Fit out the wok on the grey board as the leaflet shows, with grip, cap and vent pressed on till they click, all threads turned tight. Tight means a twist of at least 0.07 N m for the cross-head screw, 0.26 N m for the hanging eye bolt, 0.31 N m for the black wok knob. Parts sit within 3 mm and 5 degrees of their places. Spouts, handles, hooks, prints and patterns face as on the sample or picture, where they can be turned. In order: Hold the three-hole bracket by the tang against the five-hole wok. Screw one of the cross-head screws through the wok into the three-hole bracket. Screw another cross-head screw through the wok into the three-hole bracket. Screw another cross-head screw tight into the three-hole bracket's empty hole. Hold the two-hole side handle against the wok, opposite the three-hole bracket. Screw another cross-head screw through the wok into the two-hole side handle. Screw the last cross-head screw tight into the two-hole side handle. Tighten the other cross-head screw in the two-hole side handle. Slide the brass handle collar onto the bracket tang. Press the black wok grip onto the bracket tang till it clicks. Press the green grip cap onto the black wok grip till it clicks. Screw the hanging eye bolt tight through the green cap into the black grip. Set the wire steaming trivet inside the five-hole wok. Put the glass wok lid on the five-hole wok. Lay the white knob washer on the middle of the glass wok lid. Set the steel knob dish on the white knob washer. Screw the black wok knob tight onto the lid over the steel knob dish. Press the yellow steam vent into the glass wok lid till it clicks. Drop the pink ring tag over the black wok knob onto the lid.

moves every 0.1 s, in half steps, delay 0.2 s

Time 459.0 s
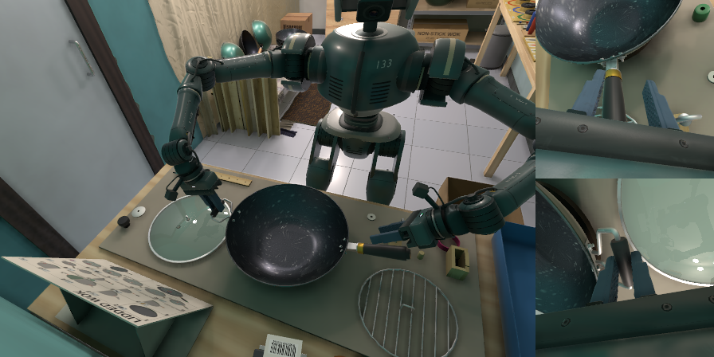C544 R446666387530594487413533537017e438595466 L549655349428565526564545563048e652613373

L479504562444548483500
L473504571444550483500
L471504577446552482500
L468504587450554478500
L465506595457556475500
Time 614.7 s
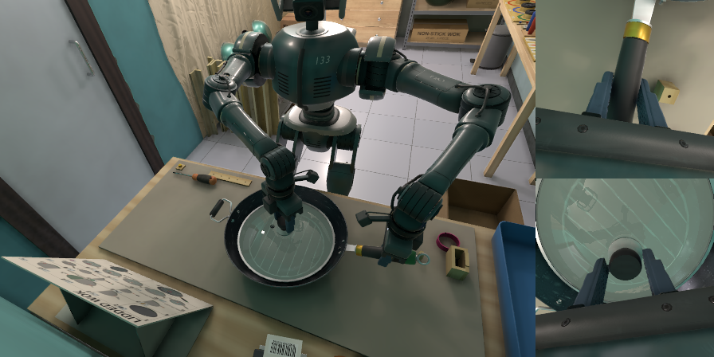C544 R494661365500600500563500422044e457594429 L551664338488599505541500591030e610597388

R500500500500392500500
R500500500498392500500
R500500500498392500500
R500500500500392500500
R500500500500392500500
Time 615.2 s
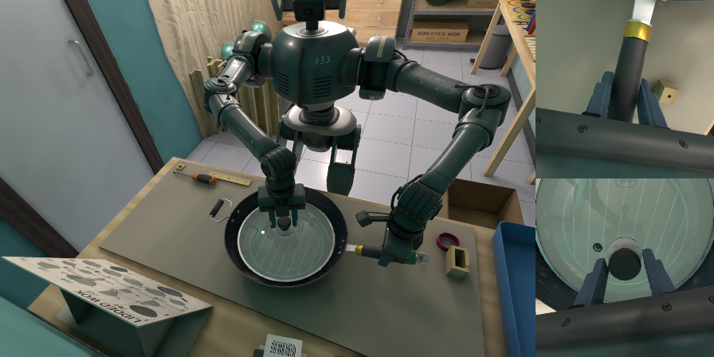C544 R494661365500600500600500509044e457596429 L551664338488599505541500591030e610597388

R500502500500392500500
R498500500500392500500
R500500500500392500500
R500500500500392500500
R500500500500392500500
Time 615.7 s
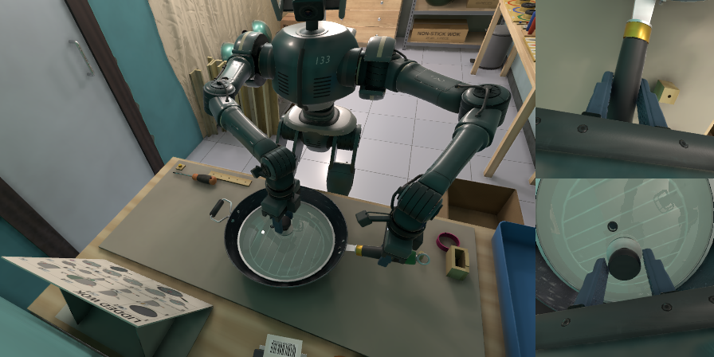C544 R494661365500600500547500589044e456598429 L551664338488599505541500591030e610597388

R498500500500392500500
R500502500500392500500
R500502500500392500500
R500500500500392500500e502496498
R500498500500392500500
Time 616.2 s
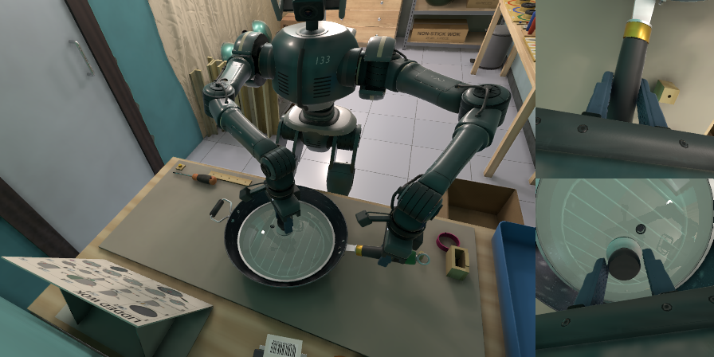C544 R494661365500600500452500587044e456599429 L551664338488599505541500591030e610597388

R500498500500392500500
R500502500500392500500
R498500500500400500500
R500500500500414500500
R500500500500440500500
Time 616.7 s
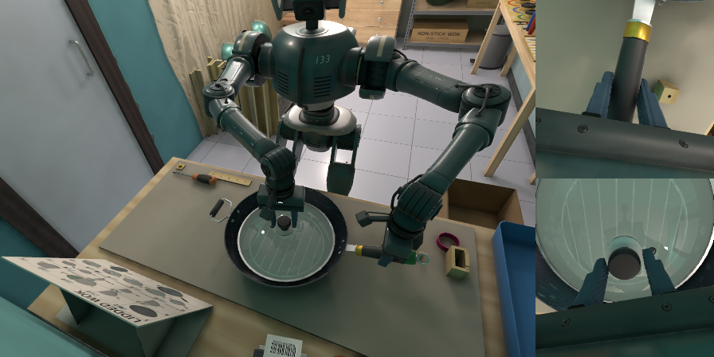C544 R494661365500600500400500508044e456599429 L551664338488599505541500591030e610597388

R500500500500472500500
R500500500
hold
hold
R500500500500500500460
R500500500500500500460
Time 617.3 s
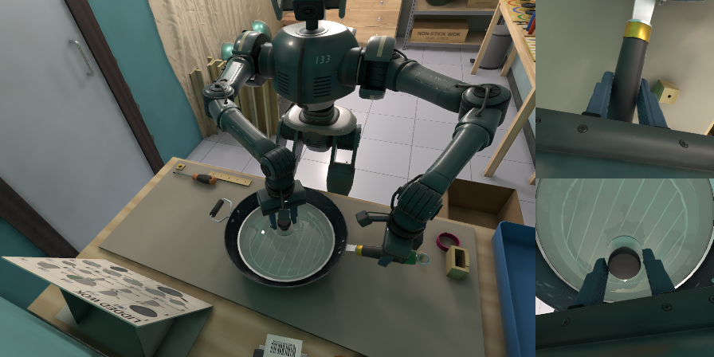C544 R494661365500600500404500473044e455600429 L551664338488599505541500591030e610597388

R500500500500500500462
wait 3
R500504500
R500510500
R500516500
R500522500
R500524500500512500500
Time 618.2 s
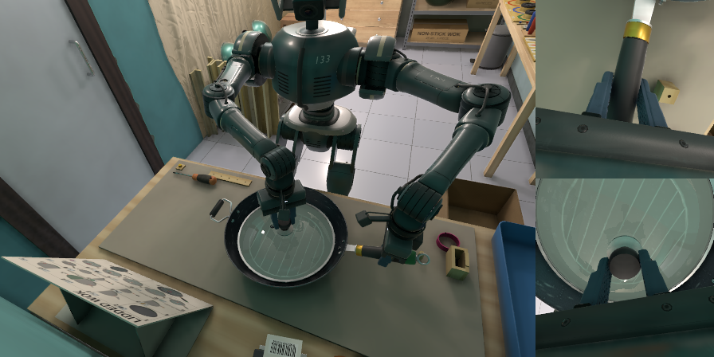C544 R494661365500600500404500473035e456600429 L551664338488599505541500591030e610597388

R500524500500534500500
R500524500500558500500
R500524500500574500500
R500524498500576500500
R498524500500568500500
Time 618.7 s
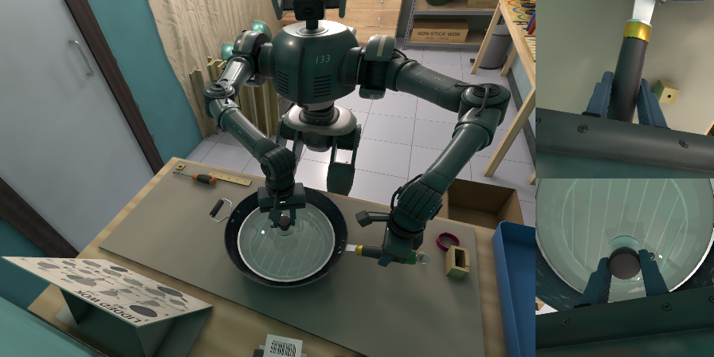C544 R494661365500600500400500502035e456600429 L552664338488599505541500591030e610597388

R498524500500550500500
R498524500500524500500
hold
hold
R498524500500524500500
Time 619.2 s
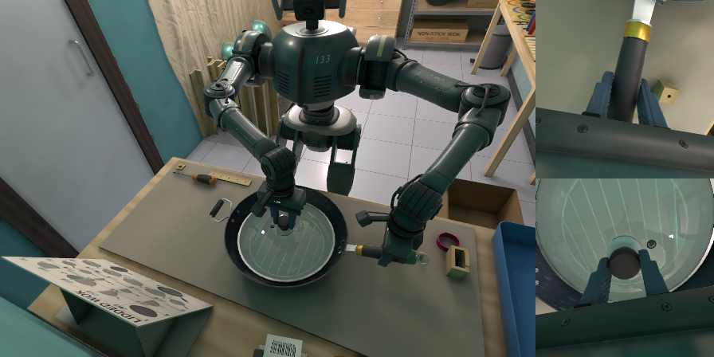C544 R494661365500600500410500543035e456599429 L552664338488599505541500591030e610597388

R498524500500550500500
R498524500500570500500
R498524500500578500500
R498524500500574500500
R498524500500560500500
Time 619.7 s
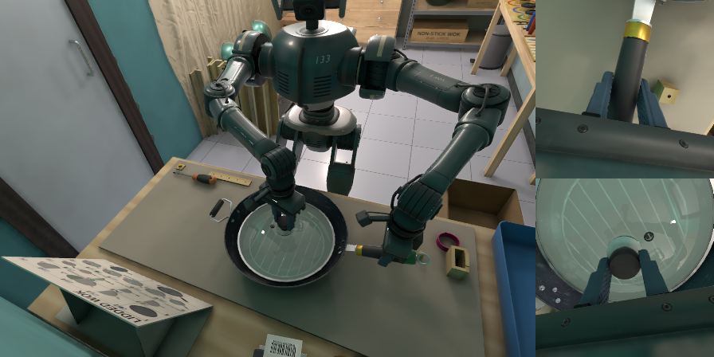C544 R494661365500600500432500574035e456599429 L552664338488599505541500591030e610597388

R498524500500536500500
hold
hold
hold
R498524500500524500500
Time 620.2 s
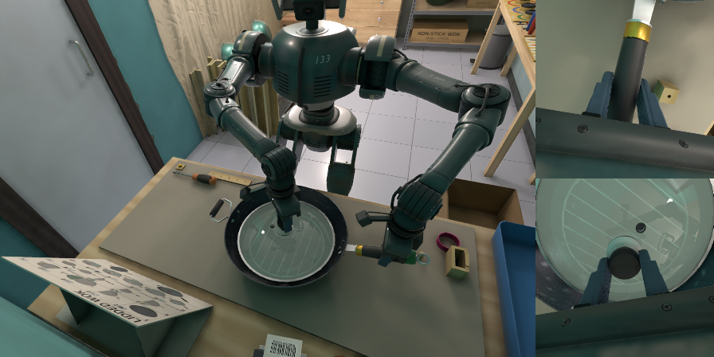C544 R494661365500600500462500593035e456599429 L552664338488599505541500591030e610597388

R498524500500548500500
R498524500500568500500
R498524500500578500500
R498524500500574500500
R498524502502562500500
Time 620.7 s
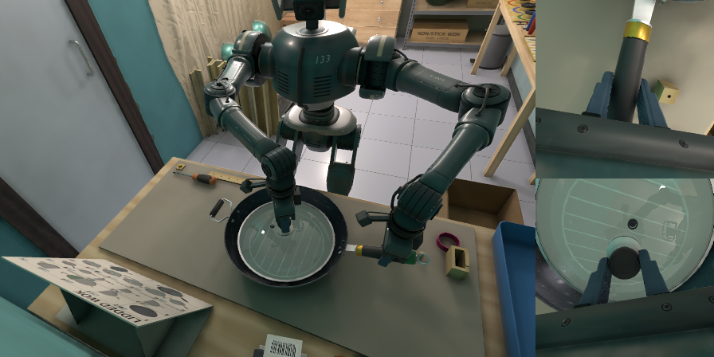C544 R494661365500600499499501600035e456599429 L552664338488599505541500591030e610597388

R498524502500536500500
R498524502500514500500
hold
hold
R498524502502522500500
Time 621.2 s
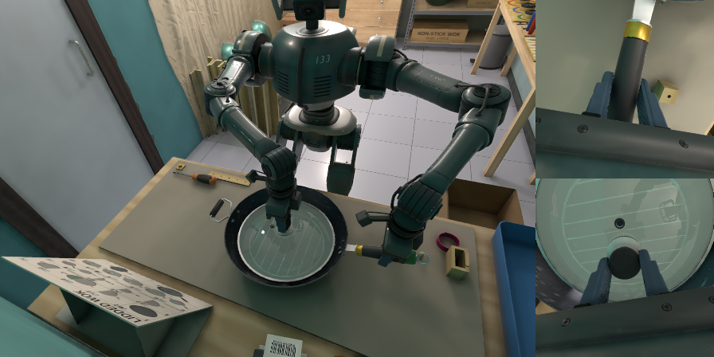C544 R494661365500600499534501594035e456598429 L552664338488599505541500591030e610597388

R498524502502548500500
R498524502500568500500e500504498
R498524502500578500500
R498524502502574500500
R498524502500560500500
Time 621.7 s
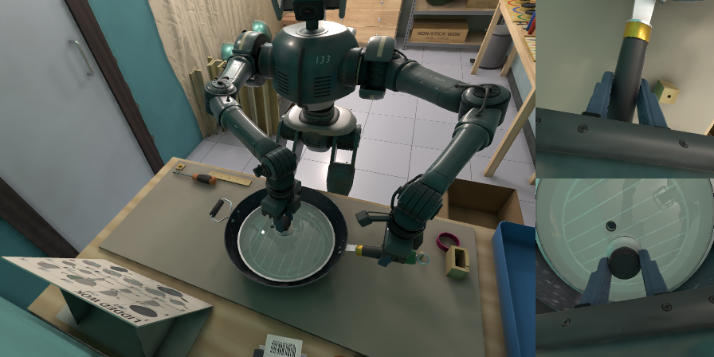C544 R494661365500600500566501575035e457598429 L552664338488599505541500591030e610597388

R498524502500536500500
hold
hold
R498524502500524500500
R498524502500550500500
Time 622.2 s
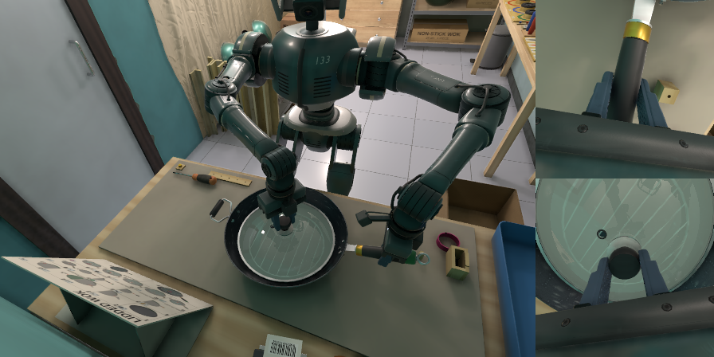C544 R494661364500600500588501547035e457597429 L552664338488599505541500591030e610597388

R500524502500568500500
R500524502500578498500
R500524502500574498500
R500524502500560500500
R500524502500536498500
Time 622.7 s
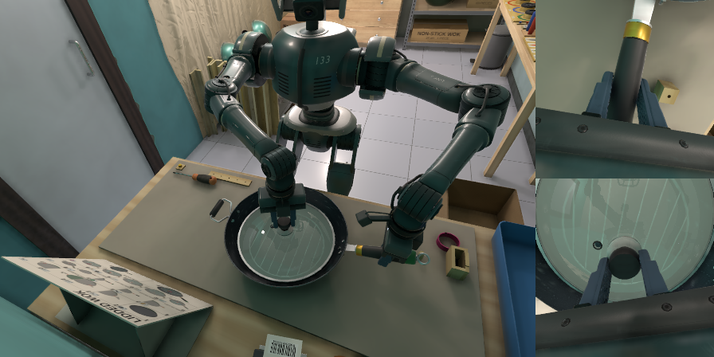C544 R494661364500600500600500497035e457597429 L552664338488599505541500591030e610597388

hold
hold
R500524502500524498500
R500524502500546498500
R500524502500554498500
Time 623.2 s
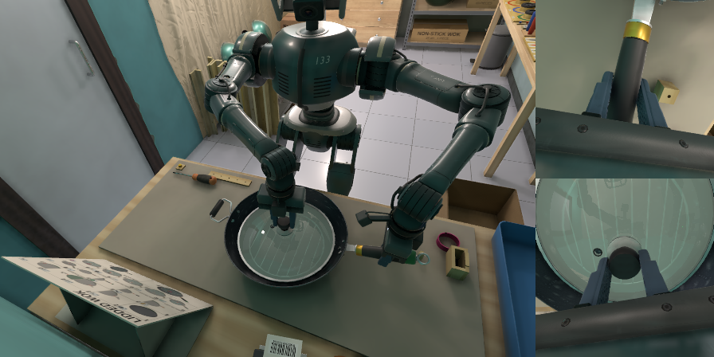C544 R494661364500600500597500475035e457596429 L552664338488599505541500591030e610597388

R500524502500552498500
R500524502500536498500
hold
hold
R502518502500504498500
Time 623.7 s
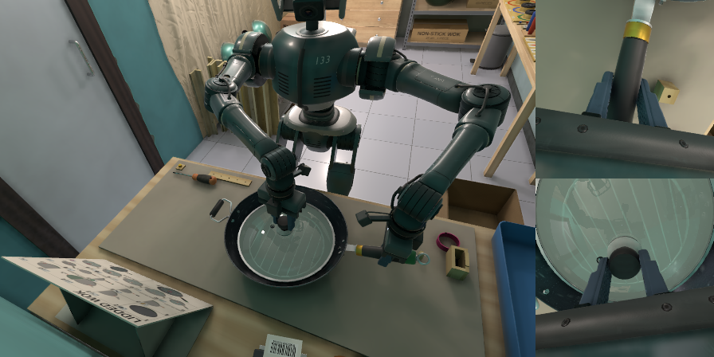C544 R494661364499600500583500444035e457596429 L552664338488599505541500591030e610598388

R502514502500502498500
R502508502
R502504502
R502502502500500498500
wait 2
R500502502500500500515 L500500500500500500519
hold
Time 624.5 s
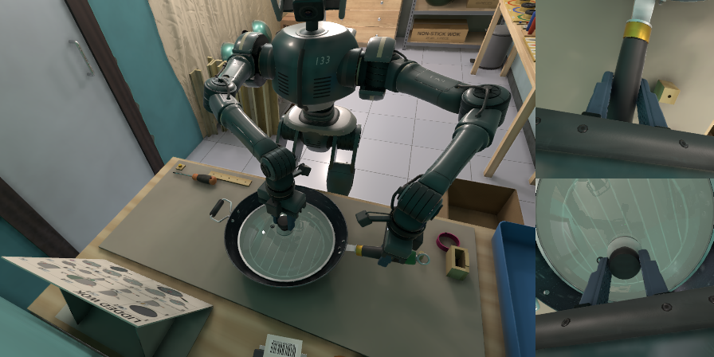C544 R494661365500600500582500443035e457596429 L551664338488599505541500591030e610597388

hold
L500502500
hold
hold
R500498500 L500498500
R500488500 L502484500
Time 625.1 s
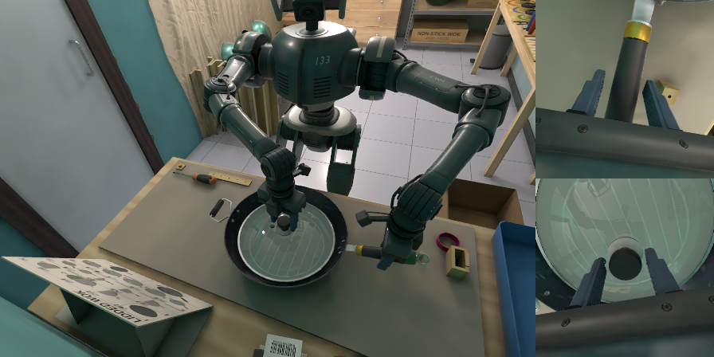C544 R494661365500600500582500443050e457596429 L551664338488599505541500591049e610597388

R498476502 L504468498
R486466514e479468508 L504462496
R468466530 L504464496
R443480554500502500500 L502476498
R425496572
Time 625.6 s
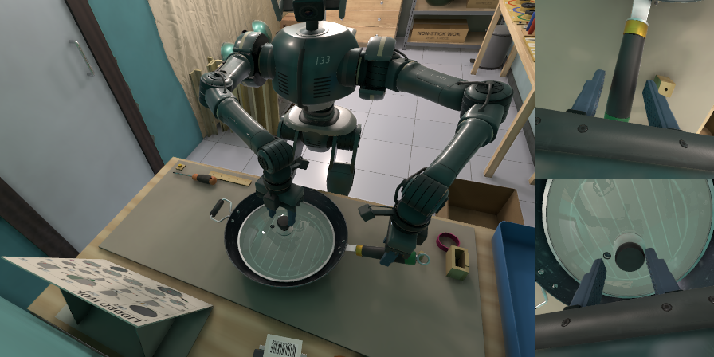C544 R492656367500600500582500443050e455592430 L552658338488599505541500591049e611596389

R416502581
R416502581502502500500
R416504583
R416504583502502500500
R416504583
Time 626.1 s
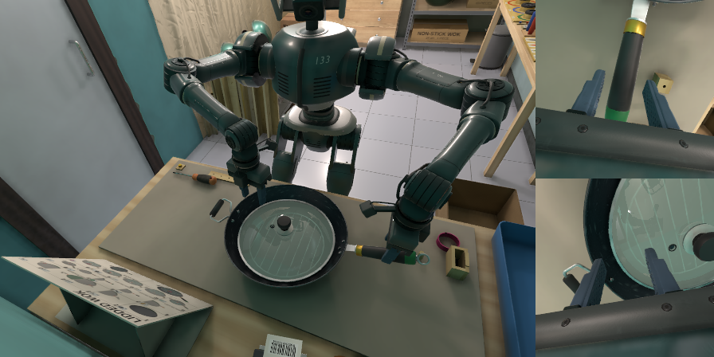C544 R472654386500600500581500442050e429585443 L552656338488599505541500591049e611595389

R414504581
R414504581502502500500
R416504581
R416504581500502500500e450504601
R416504583
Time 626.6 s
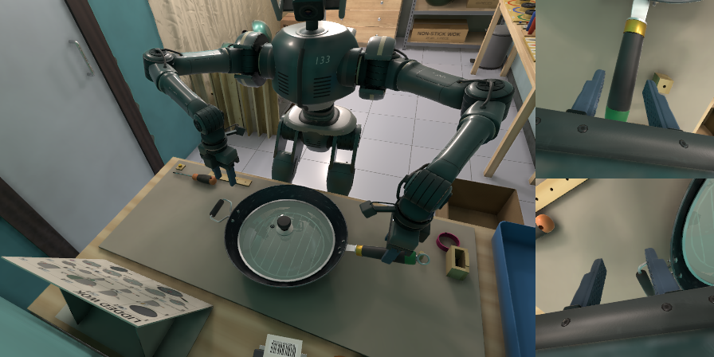C544 R450655408500600500580500441050e408585465 L552656337488599506541500591049e611595389

R416502583
R416504581502502500500
R414504581
R416504581502502502500
R418508581
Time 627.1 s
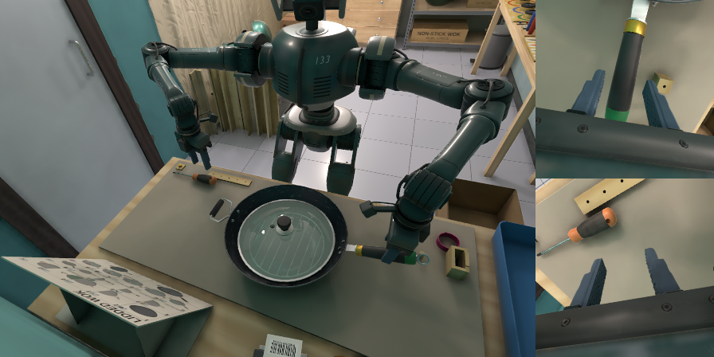C544 R427656429501600500580499439050e397589495 L552656338488599506541500591049e611595389

R418512579500502500500
R418522579
R418534577502502500500
R425552572502502500500
R434566563
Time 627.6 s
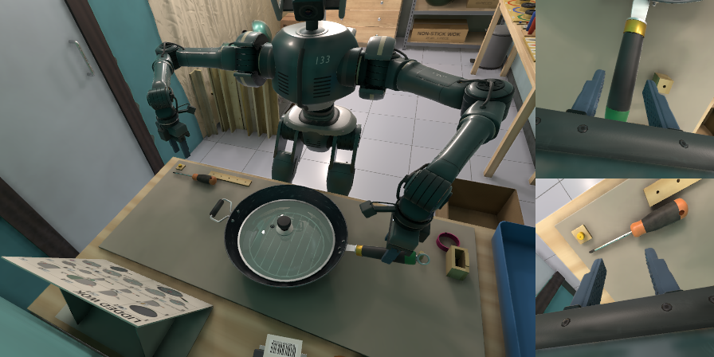C544 R405660451501600500579499438050e397599524 L552656338488599505541500591049e611595389

R452572545500502502500
R473572527
R489556511
R496538504
R498518500
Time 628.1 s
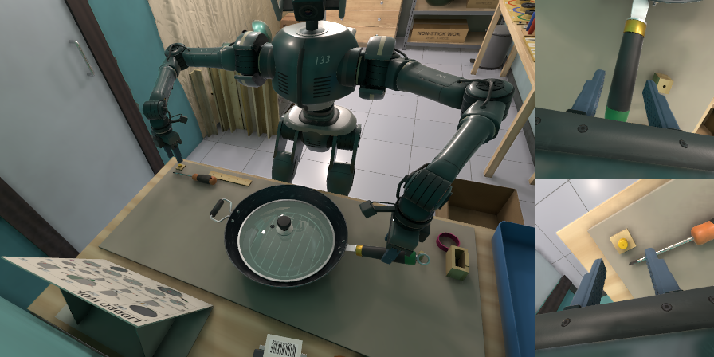C544 R392677464500600500578500437050e402605536 L552656338488599505541500591049e611594389

hold
hold
hold
R502502498500500500476
R504508498
R506512501
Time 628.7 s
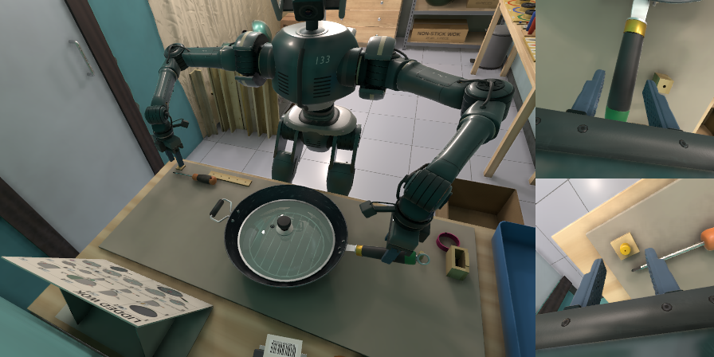C544 R392681464500600500578500437050e401605535 L552656337488599505541500591049e611594389

R506514501
R502514500
R500514500
R500514500
R500510500
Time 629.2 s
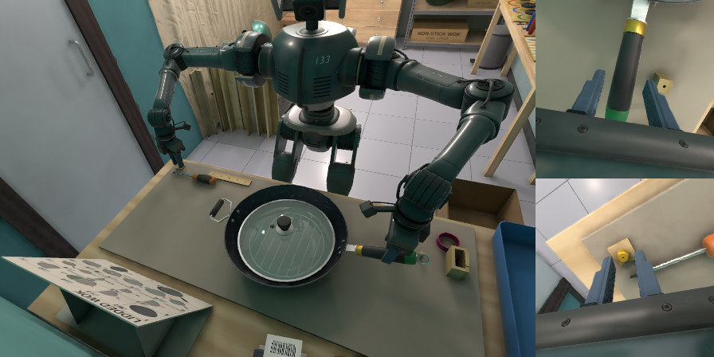C544 R393684464500600500578500437026e401605534 L552656337488599505541500591049e611594389

hold
R500502500
hold
hold
R500500500500500500474
hold
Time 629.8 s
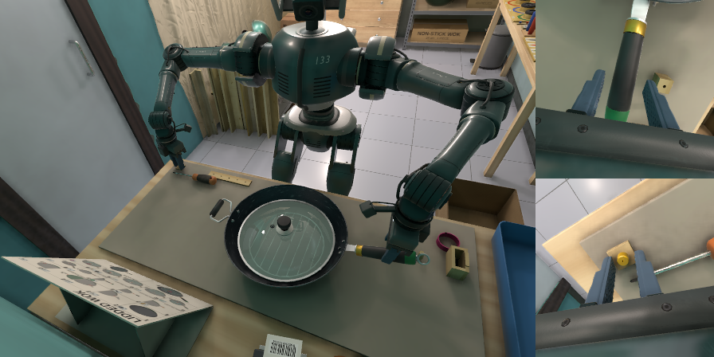C544 R393686464500600500578500437026e401605534 L552656337488599505541500591049e611594389

hold
hold
hold
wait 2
R500486500
R502470496500502500500
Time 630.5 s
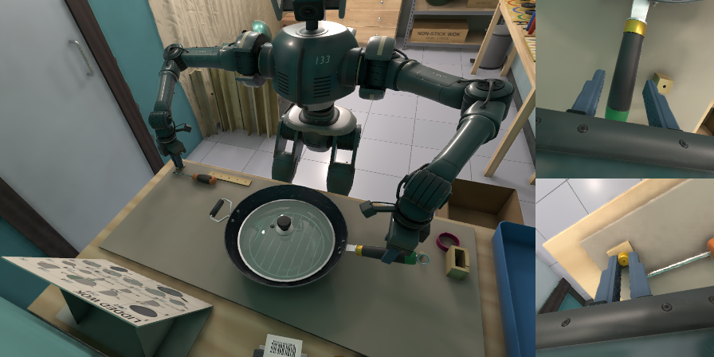C544 R393686464500600500578500437012e401605534 L552656338488599505541500591049e611594389

R516450482500510500500
R534436466500518500500
R552430448500524500500
R564432435500530500500
R573446424500534498500e477468419 Le498500500
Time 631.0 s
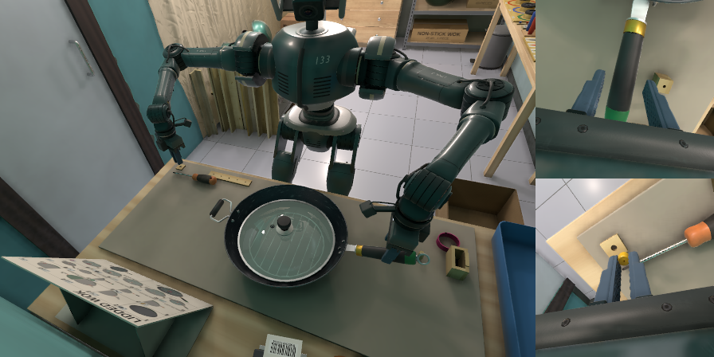C544 R396676460500600500573500432012e400604533 L552656338488599505541500591049e611594389

R578460417500534498500
R581472415500534500500
R584482415500534500500
R583488413500534498500
R583490413500534498500e516470379
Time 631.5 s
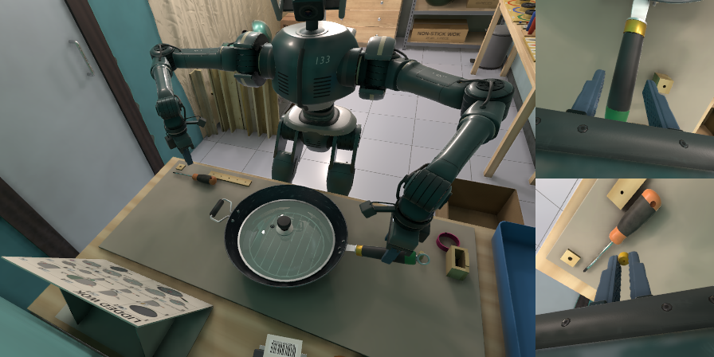C544 R416663440500600500551500414012e396596511 L552656337488599505541500591049e611594389

R585490413498534500500e526472382
R585488413498532500500e533478389
R585488413498532500500e543484390
R583488413500534500500e553488391
R585488413500534500500e560488398
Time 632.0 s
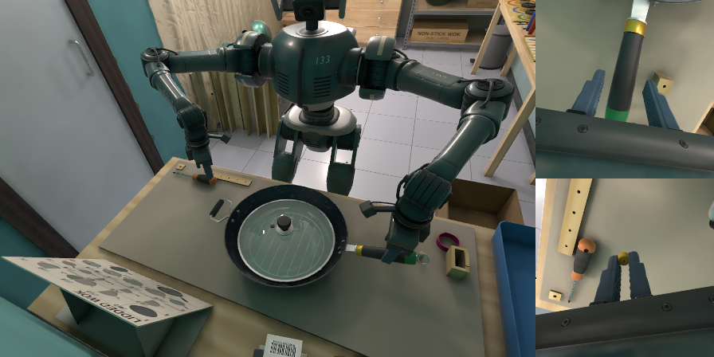C544 R438660417500600500522500402012e401589480 L552656337488599505541500591049e611594389

R585490413498532498500
R583490413498532500500
R583490413498532500500
R585488413498532500500
R582488415498532500500
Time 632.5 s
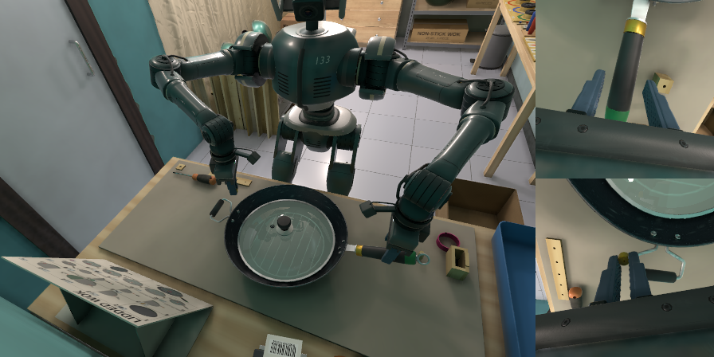C544 R461657393500600501492501400012e417587453 L552656338488599505541500591049e611594389

R580490417500532500500
R574494422500528500500
R550508450498518500500
R523522479
R503520494
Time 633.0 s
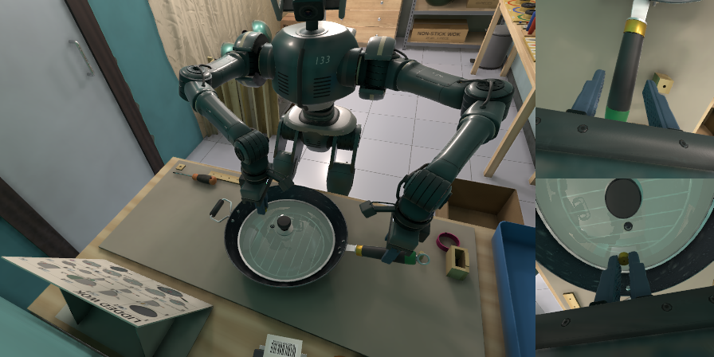C544 R482654371500600501463501407012e443589434 L552656337488599505541500591049e611594389

hold
hold
R500500502
hold
R498502502
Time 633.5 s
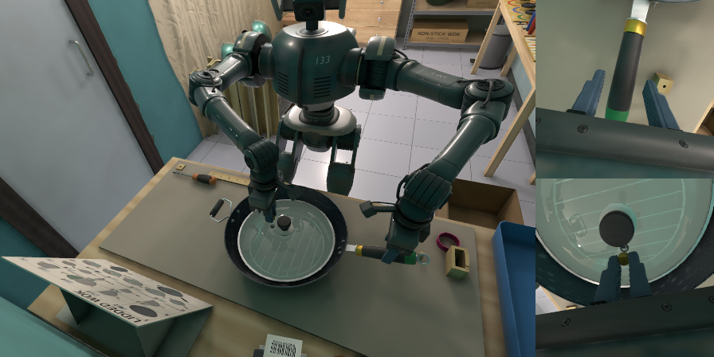C544 R486658368500600500461500408012e447592432 L552656337488599505541500591049e611594389

R496506502
R496512502
R498514502
R498514502
R498512500
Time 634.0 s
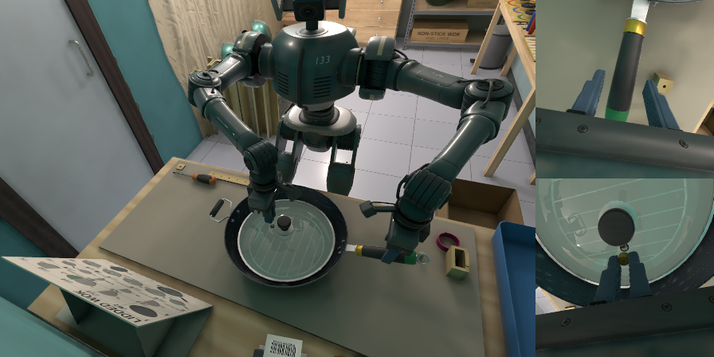C544 R485659369500600500461500408012e446592433 L552656338488599505541500591049e611594389

R498512500
R500514500
R500514500
R500514500
R500512500
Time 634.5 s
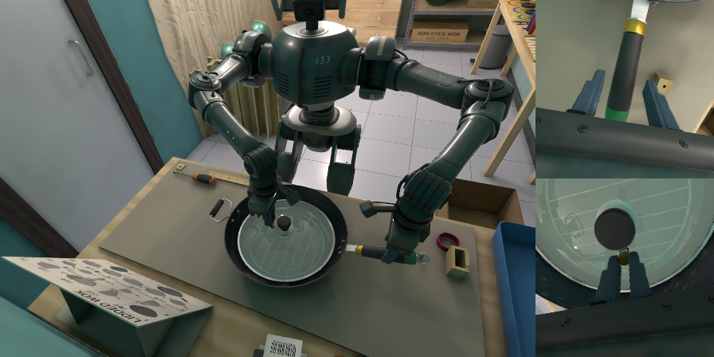C544 R485663369500600500461500408012e446594432 L552656337488599505541500591049e611594389

R500512500
R500510500
R500508500
hold
R500502500
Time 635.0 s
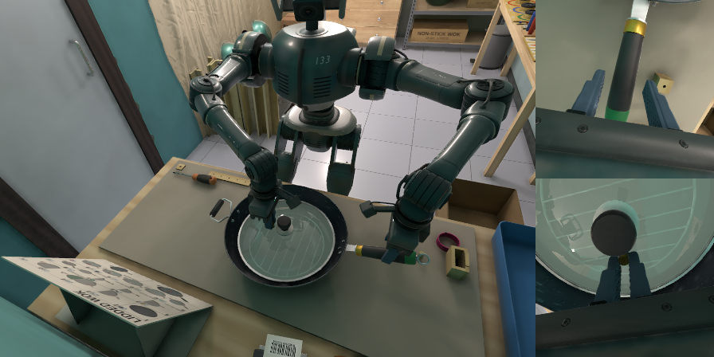C544 R485666369500600500461500408012e446596432 L552656337488599505541500591049e611594389

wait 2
R500504500
R498508502
R498510502
R498516502
R496520502
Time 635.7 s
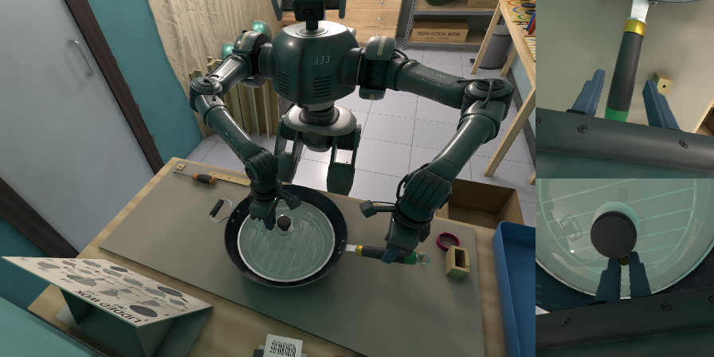C544 R485667369500600499461499408012e446596432 L552656338488599505541500591049e611594389

R496524504
R494528503
R493532505
R491536505
R491540505
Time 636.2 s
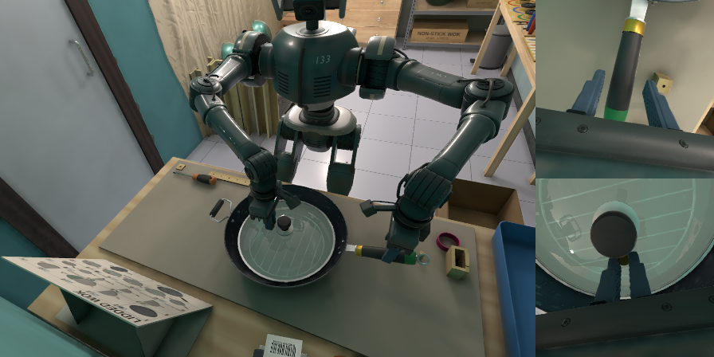C544 R485667369501600498461499408012e446596432 L553655338488599505541500591049e611594389

R491542505
R489546505
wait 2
R491538505
R493530505
R496520504
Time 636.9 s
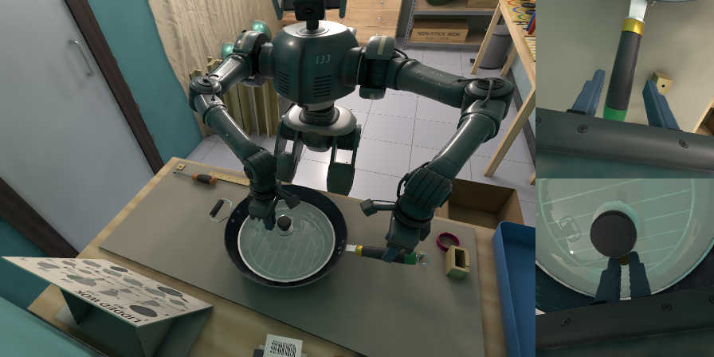C544 R485667369502600498461498408012e445597432 L553655338488599505541500591049e611595389

R496510504
R498504502
R500496502
R500494502
R500492500
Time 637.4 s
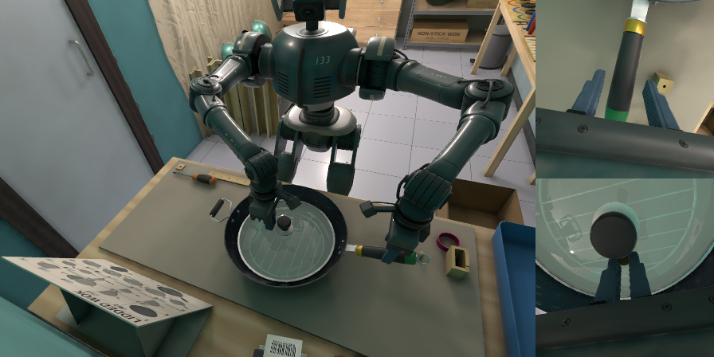C544 R485667369501600499461500408012e446596432 L552656337488599505541500591049e611595389

hold
hold
hold
R500502500
R500504500
R500504500
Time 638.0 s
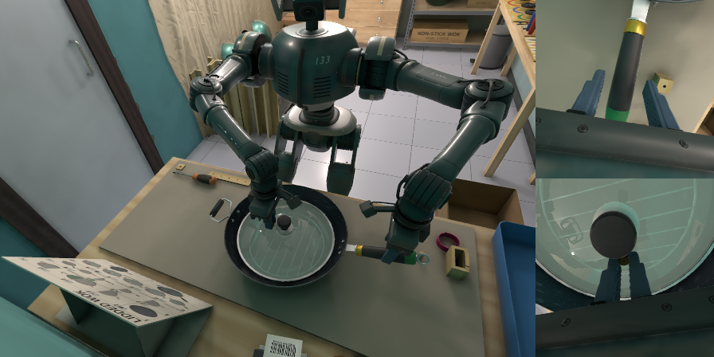C544 R485666369500600500461500408012e446596432 L552656337488599505541500591049e611594389

hold
hold
R500496500
R500494500
R500492500
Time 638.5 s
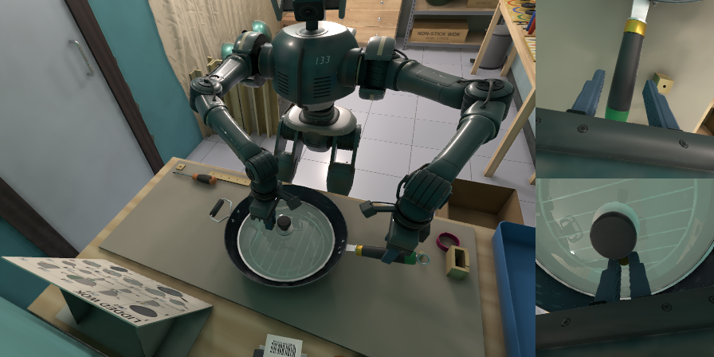C544 R485667369500600500461500408012e446596432 L552656337488599505541500591049e611594389

R502492500
hold
hold
R500498500
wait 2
R500502500
R500504500
R500504500
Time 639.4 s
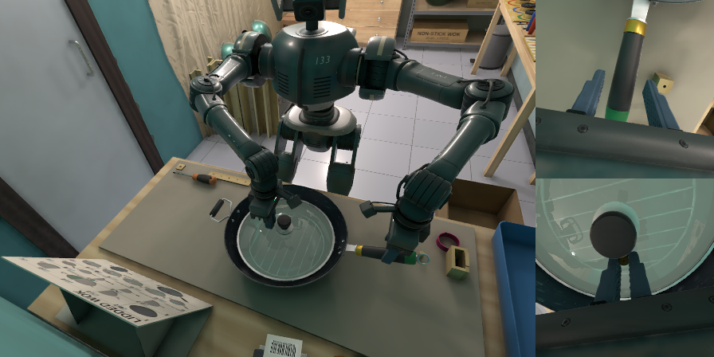C544 R485666369500600500461500408012e446595432 L552656337488599505541500591049e611594389

R500504500
hold
hold
R500500500500500500514 L500500500500500500518
hold
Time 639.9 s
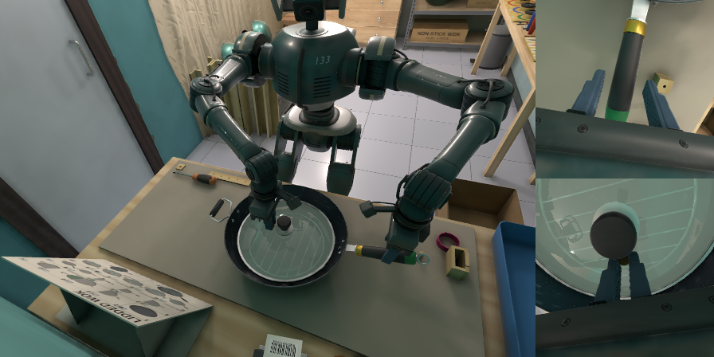C544 R485667369500600500461500408012e446596432 L552656337488599505541500591049e611594389

hold
hold
hold
hold
R500498500 L504500502
R500490500 L519492508498506500500
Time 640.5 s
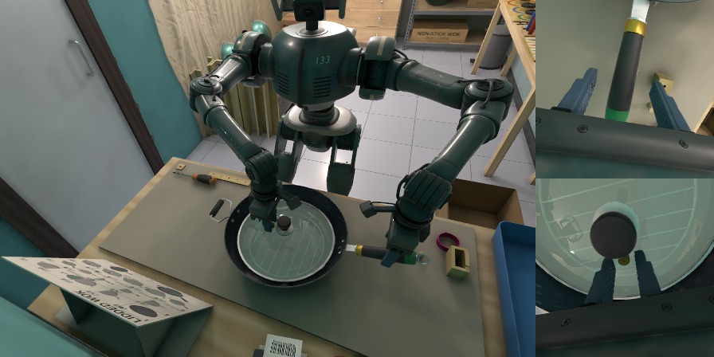C544 R485667369500600500461500408026e446596432 L552656337488599505541500591067e611594389

R500478500 L541484515494514497500
R500466500 L564478524491524495500
R500462500 L583474532487532492500
R502466502 L595478535487536490500
R502472502 L598486538487536490500
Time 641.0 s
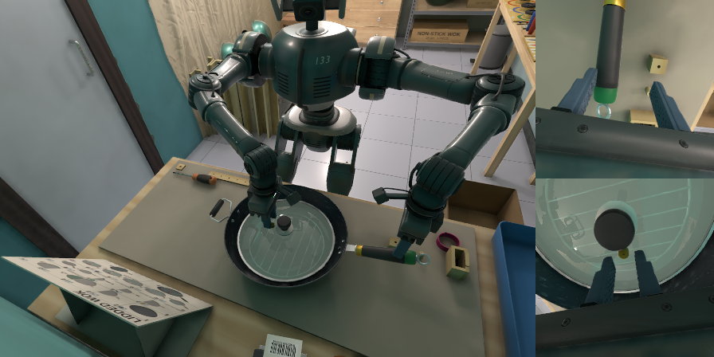C544 R485661369500600500461500408026e446594432 L563652341491600501553504585067e618594393

R500484500 L598502538487538488500
L596518538487538486500
L589538533489538487500
L581558530489538487500
L571572527492536485500
